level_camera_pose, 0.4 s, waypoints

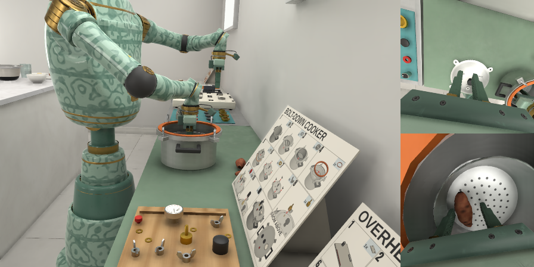R -28 366 1160, 0 100 -1, 2 -1 -100, 58. L 87 170 1476, 0 100 0, 1 0 -100, 22. Base. Camera 422, 1 27 96, 100 -4 0
R493591540500600499502499400058 L522543619500600500501500400022 B500500500

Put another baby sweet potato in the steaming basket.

R493587540500600499502499400058
